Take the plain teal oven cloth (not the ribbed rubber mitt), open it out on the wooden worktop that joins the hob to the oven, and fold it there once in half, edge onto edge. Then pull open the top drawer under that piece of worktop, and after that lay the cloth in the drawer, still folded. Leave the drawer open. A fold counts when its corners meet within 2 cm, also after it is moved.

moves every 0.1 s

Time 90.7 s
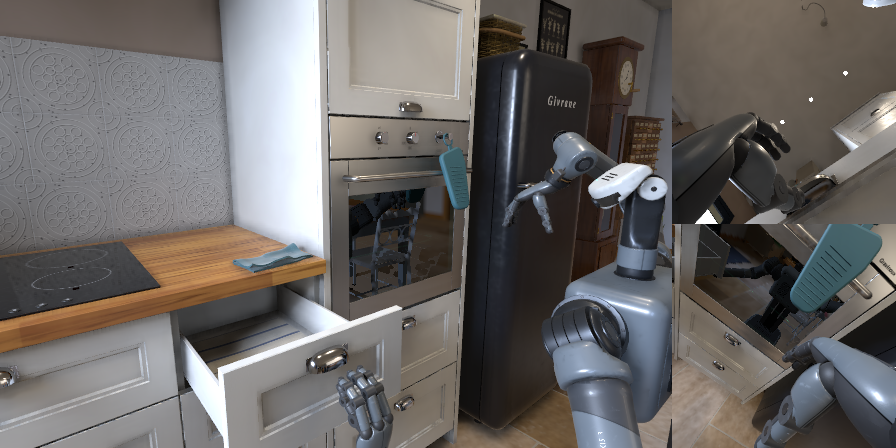C511 R634554519501600501439500579096t517487622i529606623m506607625r482607621e723541534 L504597400454436561461577551048t517489624i526424625m506424624r485424621e596633357

L500500500t500493500m500501500
hold
R500498500 L500499500
R500495500e501495499 L500495500e499492498
R500490500e502489499 L500489500e499487498
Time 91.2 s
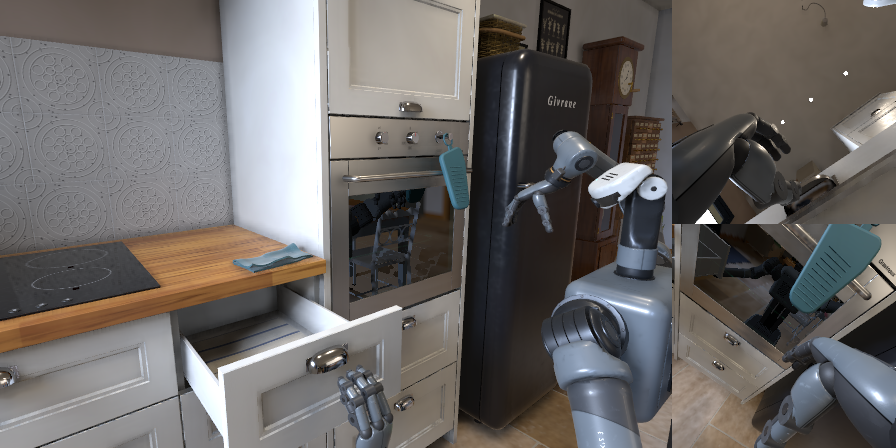C511 R634553519501600501439500579096t517487622i529606623m506607625r482607621e723540534 L504597400454436561461576552041t517482624i526425625m506425624r485424621e596632356

R501484500e501484500 L500484500e500483500
R501481500e500481501 L500481500e500481501
R500477501e500478500 L500477500e500478500
R500473500e498477500 L500473500e501477499
R500473500e498477500 L500473500e501477499
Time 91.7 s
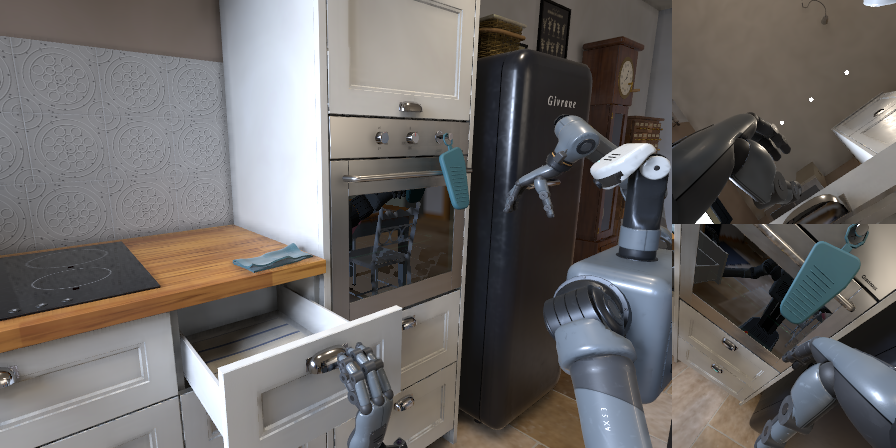C511 R634542519501600501439500579096t517487622i529606623m506607625r482607621e723530534 L504585400454435561461576552041t517482624i526425625m506425624r485424621e596621356

R500478500e499479500 L500478500e500478499
R500481500e501480500 L500481500e500480500
R500481500e500480500 L500481500e500480500
R500479500e500480500 L500479500e500480500
R500479500e500480500 L500479500e500480500
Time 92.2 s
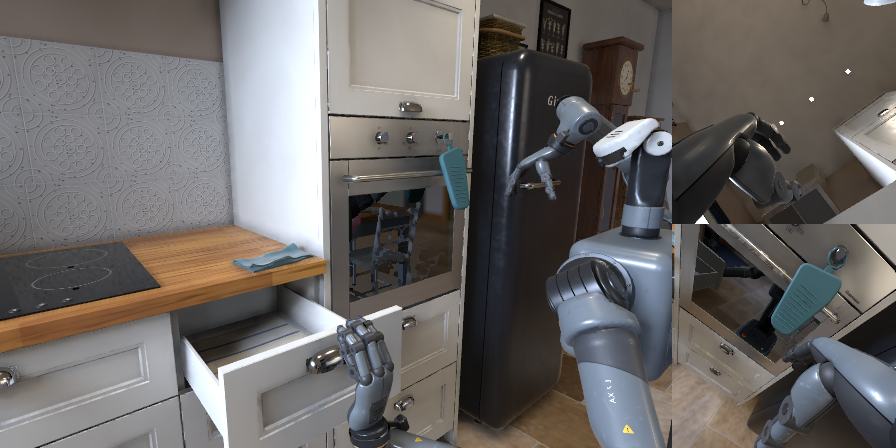C511 R634530519501600501439500579096t517487622i529606623m506607625r482607621e723519534 L504574400454435561461576552041t517482624i526425625m506425624r485424621e596609356

R500481500e500480500 L500481500e501480500
R500480500e500480500 L500480500e501480500
R500480500e500480500 L500480500e500480500
R500480500e500480500 L500480500e500480500
R500481500e501480500 L500481500e500480500
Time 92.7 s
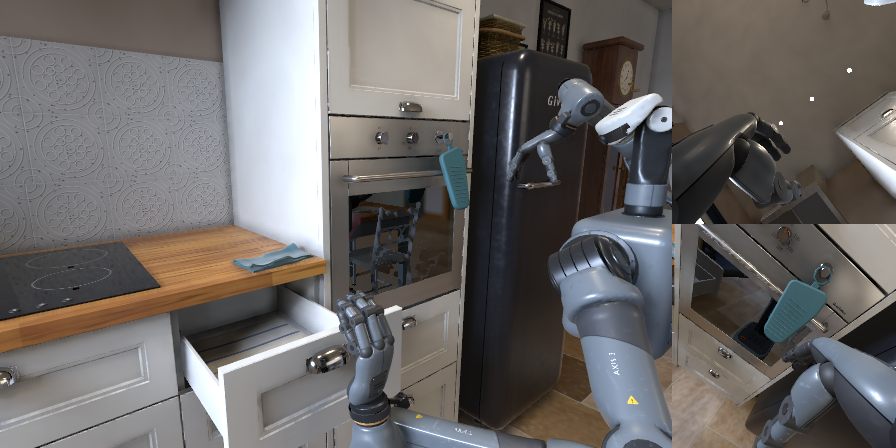C511 R634519519501600501439500579096t517487622i529606623m506607625r482607621e723508534 L504563400454435561461576552041t517482624i526425625m506425624r485424621e596599356

R500481500e500481500 L500480500e500480500
R500481500e500481500 L500481500e500480500
R500480500e500480500 L500480500e501480500
R500480500e501480500 L500480500e501480501
R500479500e500479500 L500479500e501479500
